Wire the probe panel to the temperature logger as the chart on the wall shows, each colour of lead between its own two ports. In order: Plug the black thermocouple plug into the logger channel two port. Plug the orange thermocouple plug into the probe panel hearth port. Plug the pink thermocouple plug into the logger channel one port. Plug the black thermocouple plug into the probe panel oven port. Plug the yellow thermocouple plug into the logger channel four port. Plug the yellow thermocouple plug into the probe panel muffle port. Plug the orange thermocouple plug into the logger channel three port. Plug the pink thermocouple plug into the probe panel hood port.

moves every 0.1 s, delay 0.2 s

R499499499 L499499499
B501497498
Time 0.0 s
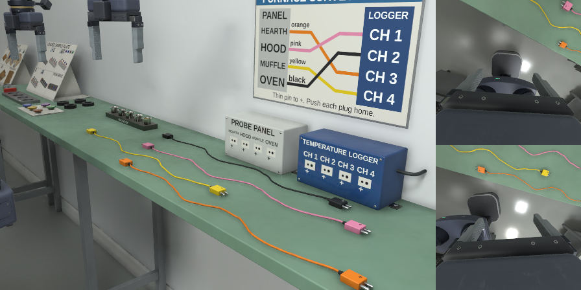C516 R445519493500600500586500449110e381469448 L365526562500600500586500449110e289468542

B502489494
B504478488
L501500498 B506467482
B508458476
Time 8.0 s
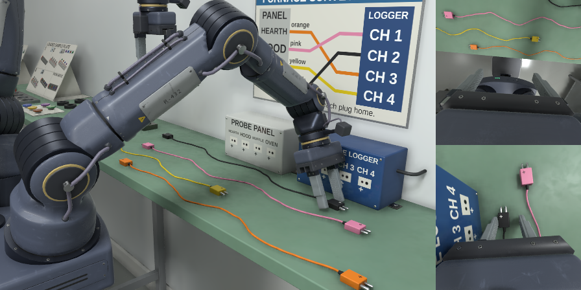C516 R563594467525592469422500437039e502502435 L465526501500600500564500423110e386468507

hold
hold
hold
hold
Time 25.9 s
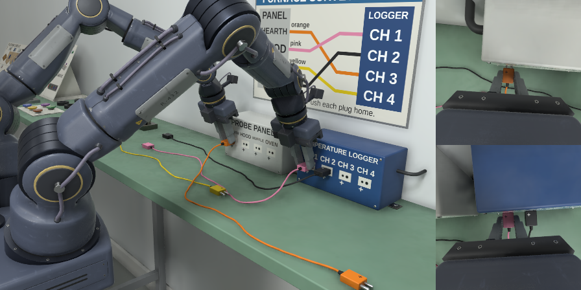C516 R554582497531591526564500424024e501497419 L508581550529592525565500424023e421492525

L508499508
L507499508
hold
L502500503502500496500
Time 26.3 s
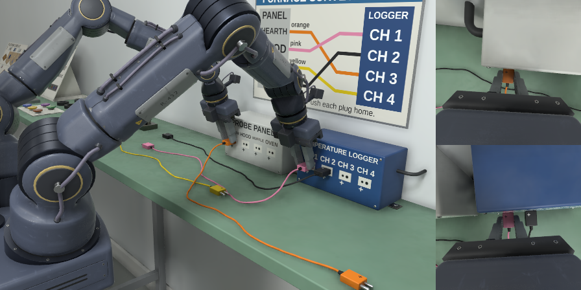C516 R554582497531591526564500424024e501497419 L509581551527593524565501424023e423494526

L498500500
hold
L498499500502500498500
hold
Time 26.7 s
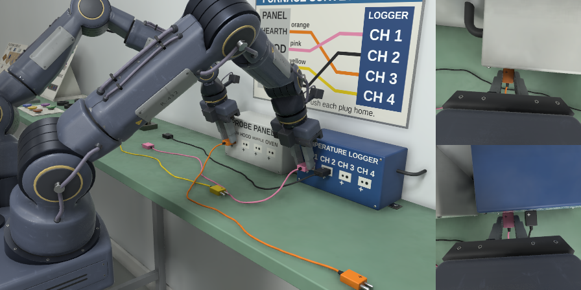C516 R554582497531591526564500424024e501496419 L509581551530592525564500423023e422493526

hold
hold
hold
L495499497
L491499494
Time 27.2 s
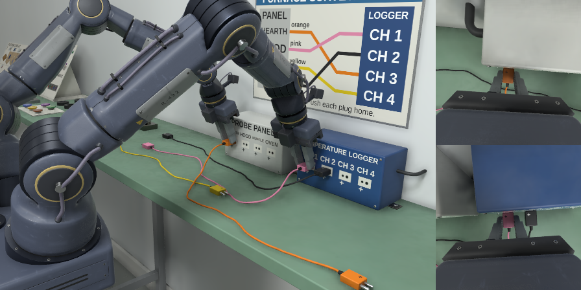C516 R554582497531591526564500424024e501496419 L509581551530592525564500423023e421492526

L487499490
L483499487
L485499488
L490499492
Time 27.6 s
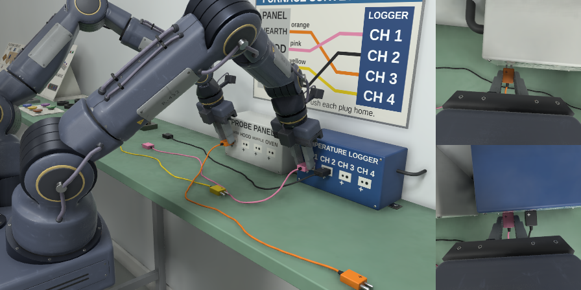C516 R554582497531591526564500424024e501496418 L507581549531591526564500423023e420490524

hold
hold
hold
L503500503
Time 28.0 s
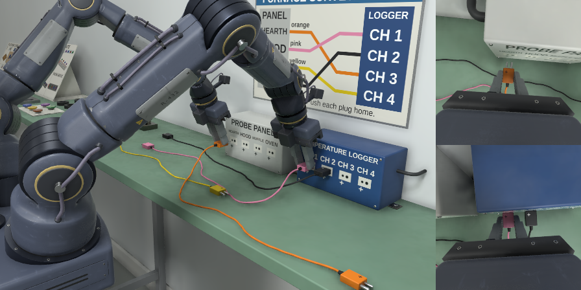C516 R554582497531591526564500424024e501496419 L503581546531591526564500423023e418488523

L507500506
L509500508
L508498508500500499500
L507499507e505508507
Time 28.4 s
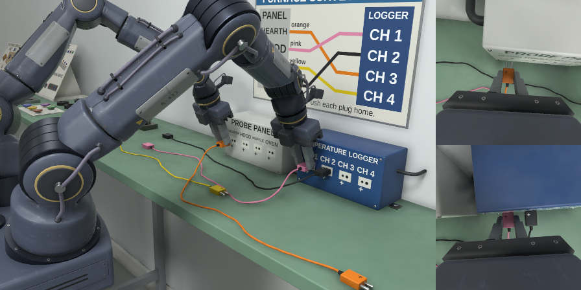C516 R554582497531591526564500424024e501496419 L506582548531592526564500423023e420490524

L507499507e505508507
L509500508501500498500e506508504
L509500508502500497500e506506502
L508500508
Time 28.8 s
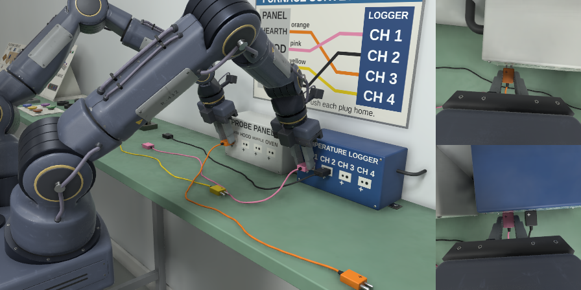C516 R554582497531591526564500424024e501496419 L508581550530592525564500423023e421492526

hold
L504500505501500497500
L499500500500500499500
L499499499
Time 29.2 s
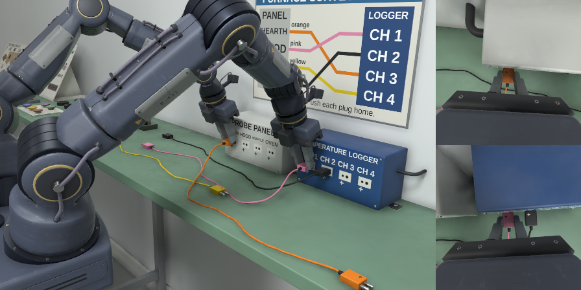C516 R554582497531591526564500424024e501496419 L509581551531592526564500423023e422493526

hold
hold
L495500496
L491500493
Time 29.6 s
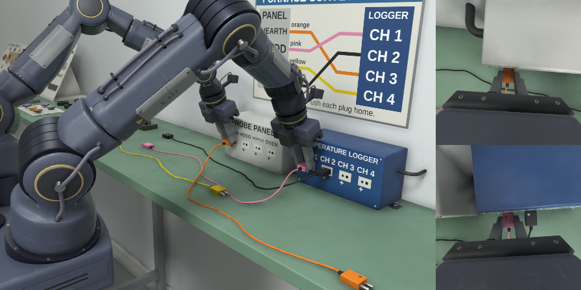C516 R554582497531591526564500424024e501496419 L509581551531592526564500423023e421492526

L487500490
L484499487
L485499488
L490499493
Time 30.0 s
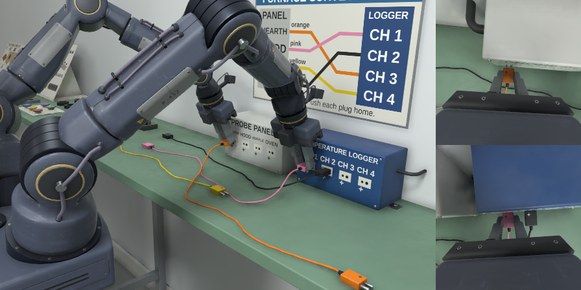C516 R554582497531591526564500424024e501496418 L507582549532591526564500423023e420490525

L494500496
L497500498
hold
hold
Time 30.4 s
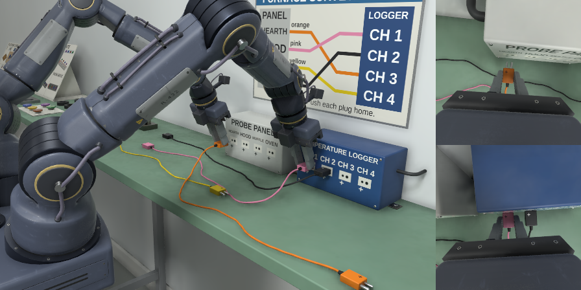C516 R554582497531591526564500424024e501496419 L503582546531591526564500423023e417488524

L503498503500500501500
L507497506499500502500
L508498507
L507499507
L507499507501500499500
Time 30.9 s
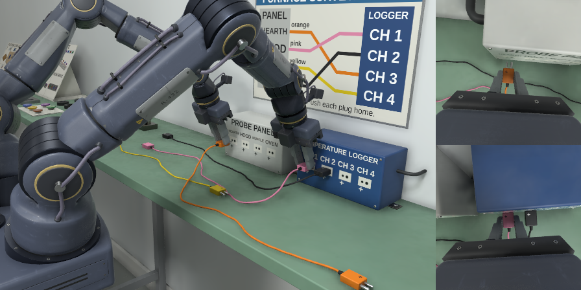C516 R554582497531591526564500424024e501496419 L506581548529592525564500423023e419490525

L507499507
L508499507501500498500
L508499507502500497500
L507499507
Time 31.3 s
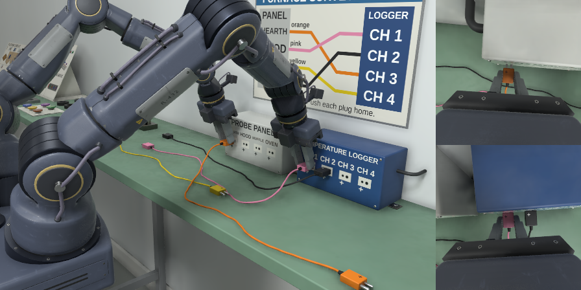C516 R554582497531591526564500424024e501496419 L508581550529592525564501423023e421492526

L506499505
L501498501500500499500
L498498499500500500500
L497498498
